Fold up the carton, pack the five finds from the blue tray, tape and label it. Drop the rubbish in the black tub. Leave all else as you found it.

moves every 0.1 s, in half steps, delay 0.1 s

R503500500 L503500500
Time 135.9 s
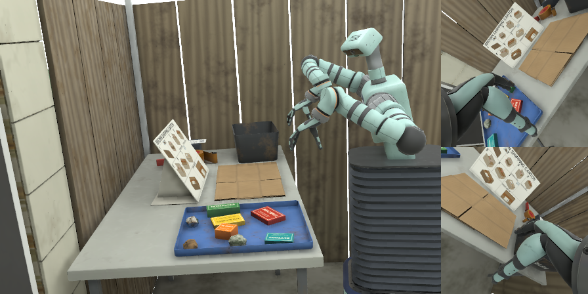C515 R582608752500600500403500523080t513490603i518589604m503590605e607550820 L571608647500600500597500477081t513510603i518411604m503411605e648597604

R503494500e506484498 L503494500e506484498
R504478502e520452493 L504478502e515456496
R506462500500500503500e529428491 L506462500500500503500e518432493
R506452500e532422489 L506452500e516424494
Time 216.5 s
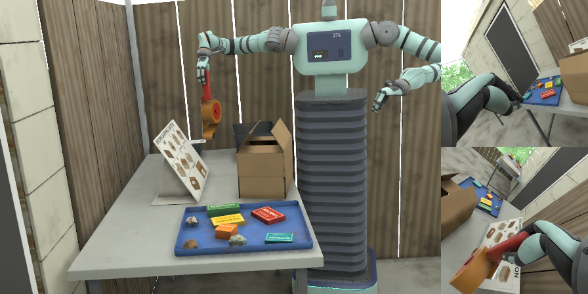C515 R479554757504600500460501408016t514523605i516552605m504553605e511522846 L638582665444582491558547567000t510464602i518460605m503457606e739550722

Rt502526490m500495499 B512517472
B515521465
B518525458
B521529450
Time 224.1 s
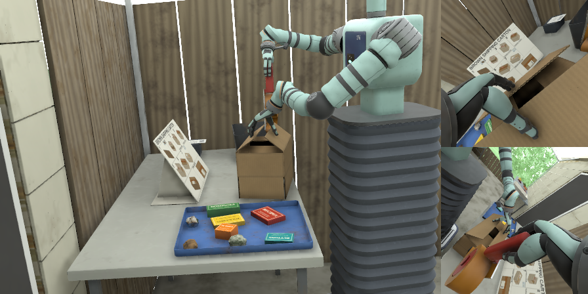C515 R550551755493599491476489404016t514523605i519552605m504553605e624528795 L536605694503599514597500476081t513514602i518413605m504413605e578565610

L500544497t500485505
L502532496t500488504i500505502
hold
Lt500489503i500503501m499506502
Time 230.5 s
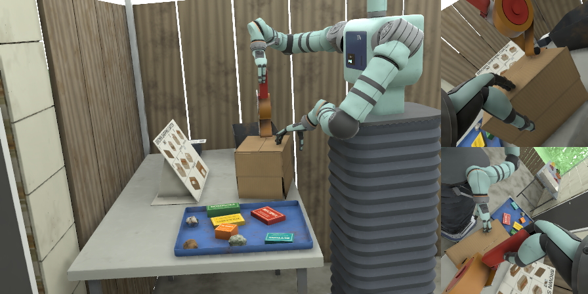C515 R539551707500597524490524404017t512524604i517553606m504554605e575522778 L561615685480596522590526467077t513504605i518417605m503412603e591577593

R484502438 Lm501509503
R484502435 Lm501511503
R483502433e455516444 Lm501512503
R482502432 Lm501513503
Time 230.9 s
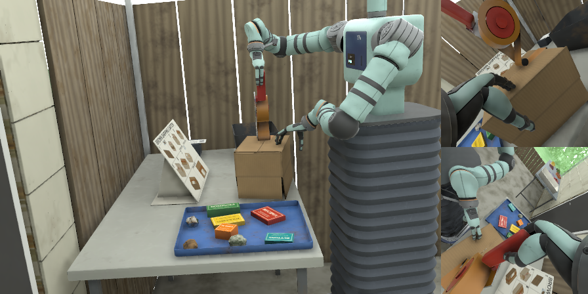C515 R536551693501597525490525404017t512524604i517553606m504555605e565524768 L561615685480595522590527467077t513504605i518417605m503411604e591577593

R482500432 Lm501514503
R483500430 Lm501515502
R483500430 Lm501516502
R483502433 Lm501517502
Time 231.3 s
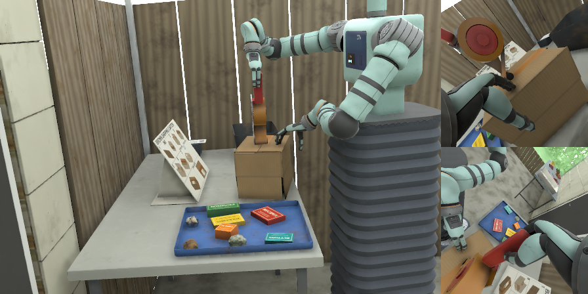C515 R532551677501597525490525404017t512524604i517553606m504555605e555525754 L561615685479595522590527467076t513504605i518418606m503412605e591577593

R483502436
R486500439 Lm500518502
R486500446
R487500453 Lm500518501
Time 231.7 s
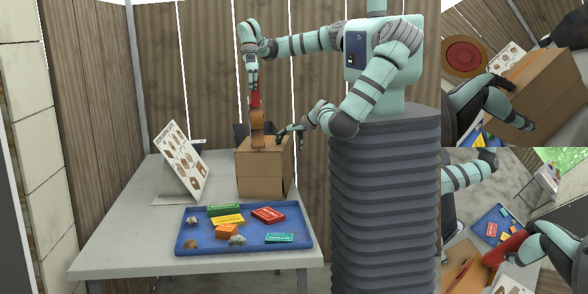C515 R528551663501597525490525404017t512524604i517553606m504555605e550524740 L561615685479595522590528467075t513504605i518418606m504414605e591577593

R488502458e492510460 Lm500518501
R489502459502500499500 Lm500518501
R490504456507500499500
R487502451517500496500
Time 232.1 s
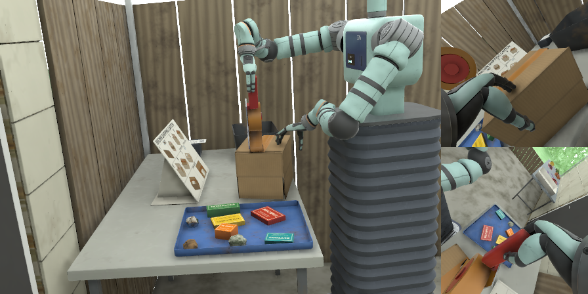C515 R525551652502597526490526404017t512524604i517553606m504555605e547524729 L561614685479595522590528467074t513504605i518418606m503416605e591578593

R485502442530500493500
R484508435542500491500
R483526433549500490500
R488530448540500492500 Lm500516502
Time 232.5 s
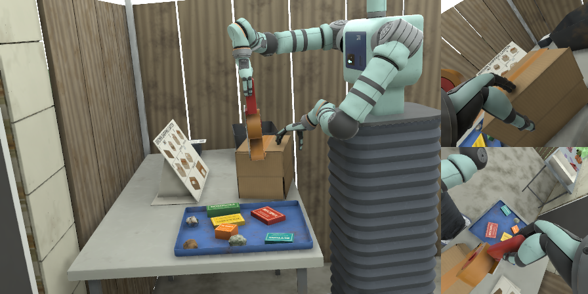C515 R522553640507588546492547412017t512524604i517553606m504554605e546516707 L561614685479595522590528467074t513504605i518418606m504417605e591578593

R497516474522498498500
hold
hold
hold
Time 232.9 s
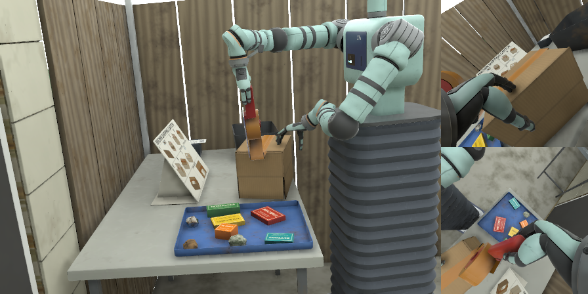C515 R521556633510578562495562422017t513524604i517553606m504554605e552513687 L561614685479595523590528467074t513504605i518418606m504417605e591577593

hold
hold
R498500504
hold
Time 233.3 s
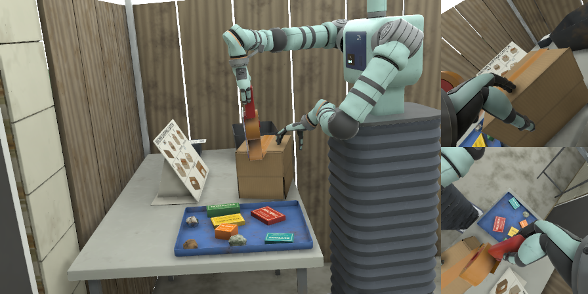C515 R521556634510578561495562422017t513524604i517553606m504554605e552513687 L561614685479595522590528467074t513504605i518418606m504418605e591577593

hold
hold
Lm500515501
R500498503
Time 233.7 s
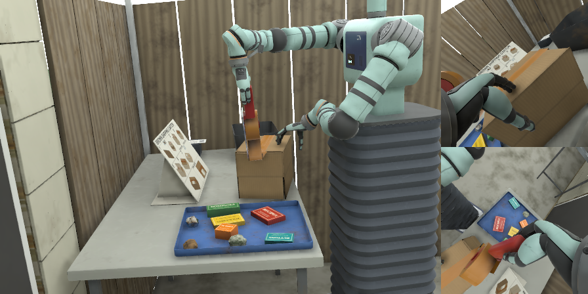C515 R520556634510578561495562422017t513524604i517553606m504554605e552513687 L561614685479595522590528467074t513504605i518418606m504418605e591577593

R500498506503502500500
L501518504 B500500502
R499500508 L502518506498502491500 B500500504
R497500513503502500500 L504520507498504491500 B500501506
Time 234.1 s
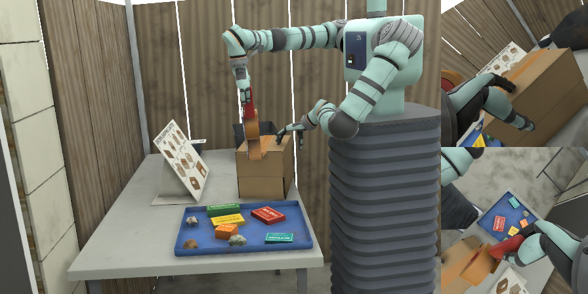C515 R520556634510578562494562422017t512524604i517553606m504554605e552513688 L561614685479595522590528467074t513504605i518418606m504418605e591577593

R497498515503504500500 L503520510498504491500m499514501 B500501508
R496498517502504499500 L505518512498504491500 B499500509
R494500521502504499500 L503518513498504491500 B499500511
R495500525502506499500 L504520515498506491500 B499500512
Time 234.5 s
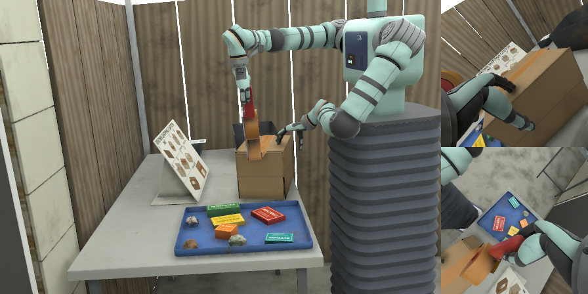C515 R520556634510578562494562422017t513524604i517553606m504554605e550513689 L561614685479595522590528466074t513504605i518418606m504418605e592577593

R494500524503506500500 L504520515498506491500m500513502 B499500514
R492500525503506500500 L504518517498506491500 B499500515
R490498529502506499500 L505518519498508491500 B499500516
R490498532502508499500 L505520522498508491500 B499501518
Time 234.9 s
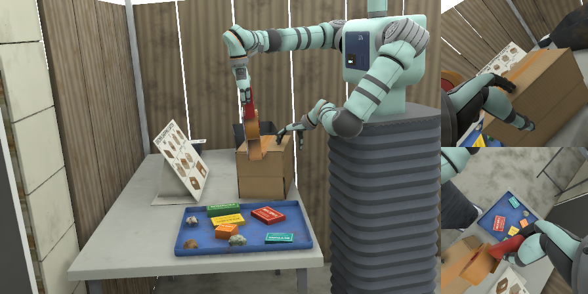C515 R520556634510578562494562422017t512524604i517553606m504554605e546514691 L561614685479595522590528466073t513504605i518418606m503418605e595576593

R490500535503508500500 L505520522498508491500m500512501 B499501520
R491500536503508500500 L506520523498508491500 B499500520
R491498536502508499500 L505520525498508491500e484488518 B499500521
R490498537502508499500 L505518525498510491500e483486517 B498500522
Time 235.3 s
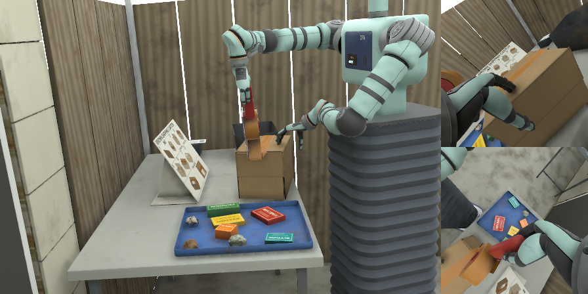C515 R520556634510578562494562422017t513524604i517553606m504554605e543514693 L561614685479595522590528466074t513504605i518418606m504418605e598576593

R488500539502510499500 L505518525498510491500 B498500522
R489500540504510499500 L506518526498510491500m500511502 B499500523
R489498540504510499500 L507518528498510491500 B499501523
R487498540502510499500 L506518526498510491500 B498501523
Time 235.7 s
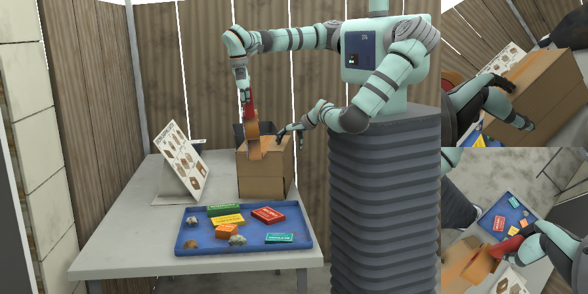C515 R520556635510578562494562422017t512524604i517553606m504554605e538513694 L561614685479595522590528466073t513504605i518418606m503418605e601573594

R487500540502510499500 L506518526498510491500 B498500524
R488500542503508500500 L507520528498510491500m500511502 B498500524
R488498542503508500500 L507518528498510491500 B499500523
R489498540502510499500 L506518526498510491500 B499500523
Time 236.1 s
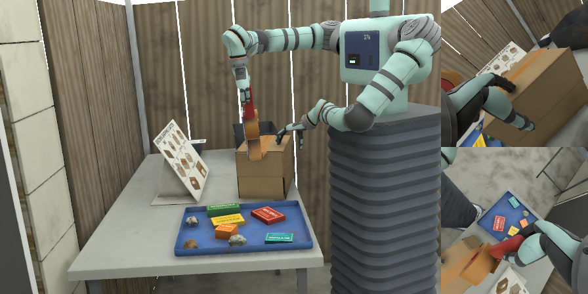C515 R520556635510578561494562422017t513524604i517553606m504554605e535513696 L561614685479595522590527466074t513504605i518418606m503418605e604573595

R488500539502510499500 L505520527499510493500 B498501523
R490500537503510497500 L506520526499510493500e483488517 B498501523
R491498536504508499500 L508518525498510491500 B499500522
R488500536503508500500 L506518523498510491500 B499500521
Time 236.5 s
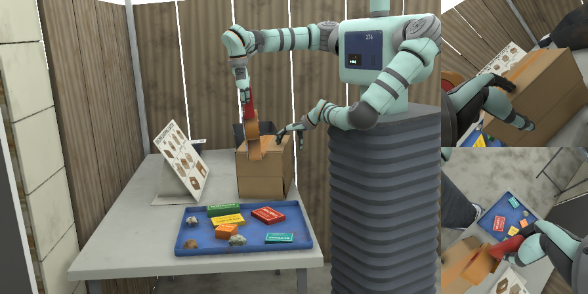C515 R520556635511578561494562422017t512524604i517553606m504554605e532513697 L561614685478595522590528466074t513504605i518418606m503416605e607571596

R488500536502508499500 L504518523499510490500 B499500520
R490500535502508499500 L505518522499508490500 B499500519
R490500532503508500500 L505518522498508491500m501512502 B499501518
R492498528503506500500t501525491 L504518520498508491500m501513502 B499501517
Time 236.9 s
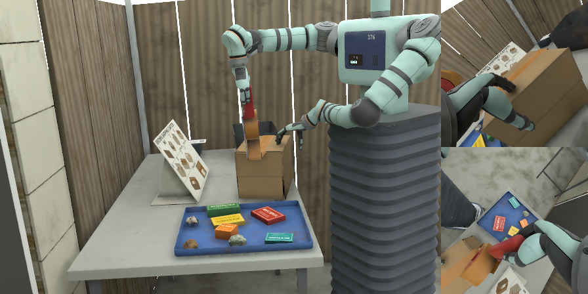C515 R520556635510578561494562422017t512524604i517553606m504554605e529513698 L561614685479595522590527466074t513504605i518418606m503417605e610570596

R494498524503506500500 L506518516498506491500m501513501 B499500515
R494498524502506499500e498504520 L506518516498506491500 B499500514
R494500524502506499500 L503518516498506491500 B499500513
R494500521 L503518513498506491500 B499500511
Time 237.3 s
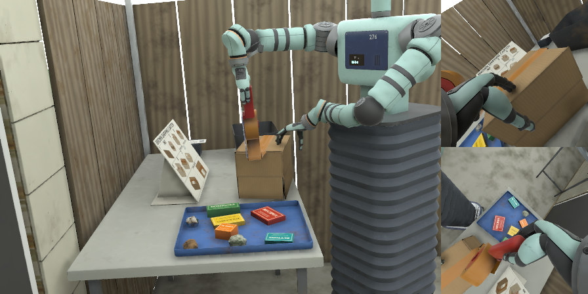C515 R520556634510578561494562422017t512524605i517553605m504554605e526513698 L561614685479595522590527466074t513504605i518418606m504416605e613569597

R496498517504504499500 L505518512 B499500509
R497498513 L503518510499504493500 B499500508
R498498510503502500500 L502518509 B500500506
R498500510 L502518506498502491500 B500500504
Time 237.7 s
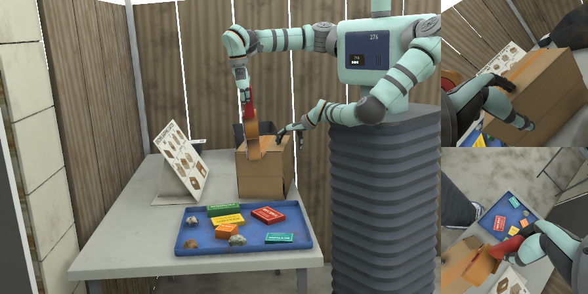C515 R520556634510578562494563422017t512524605i517553605m504554605e525513697 L561614685479595522590528466074t513504605i518418606m504417605e614569598

hold
L503518503m500513502
hold
hold
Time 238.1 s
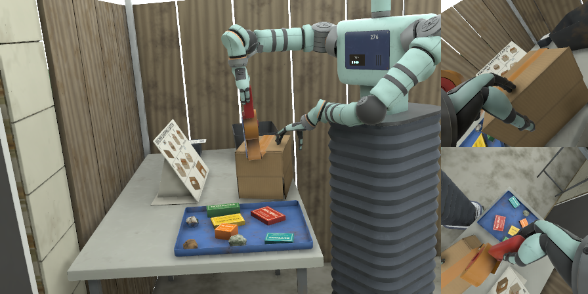C515 R520556635510578562494563422017t512524605i517553605m504554605e525513698 L561614685479595522590527466074t513504605i518418606m504417605e614568598

hold
R509510489512508505500 L498506504499500498500
R519520479525518511500 L497510505499500496500e506508508
R524524472527520514500t503525490m500493498 L498516504499500490500e509510511
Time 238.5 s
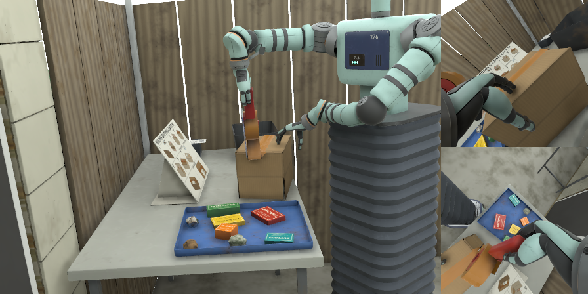C515 R521558633511574566489567426017t511524605i517553605m504554605e525512695 L560614686478595522590529467072t513504605i518418606m503421606e615569598

R524524472526518512500 L500520503499500490500m501507502e507508512
R513526478525512505500 L500522503m501506502
R501530486524504498500 Lm501506502
R496524498523498496500 Lm501506502
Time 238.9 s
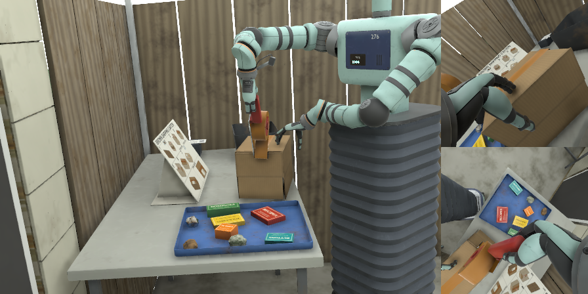C515 R525564628515561578477578442017t513524605i517553606m503554605e528511682 L560614686479595522590528467073t513504605i518418606m503420605e616571600

R498512507520498496500
R501506507522500495500 Lm501507502
R502504506523500494500i500480493
R501504504517500496500
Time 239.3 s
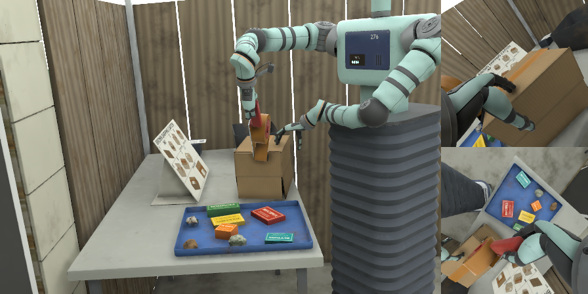C515 R525566628517549585480587454018t514526604i517556606m503557606e532512673 L560614686479595522590528467074t513504605i518418606m504417605e617571599

R501506504513500497500t500522491m500489496
hold
Lm499510501
R501502510509500498500
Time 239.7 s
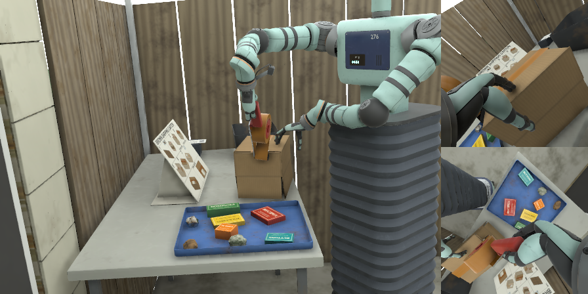C515 R525566627517546587481588457018t514526604i517557606m503557605e533512670 L560614686479595522590528467075t513504605i518418606m505416605e617571600

Rt499522492 Lm498510501
R502500512507500499500
R503492516496500501500 Lm498511502
R504484520483500504500
R504478520475500505500
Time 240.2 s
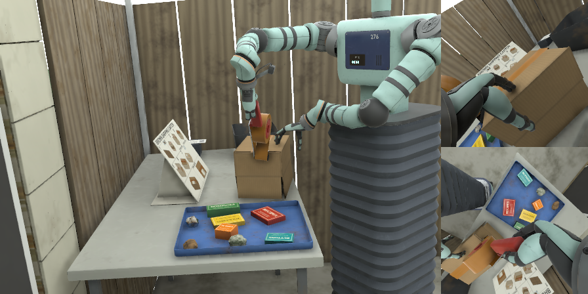C515 R525566628516550585480586453018t514525604i517556606m502556605e532511673 L560614686479595522590528467075t513504605i518418606m504416605e616571600

R504474520471502506500 L501514502
R506466529464502507500t499523491m501492497 L504504502m499512502
R511458541458500509500 L508494501
R513452549454500510500e489500624 L508484501m499510501
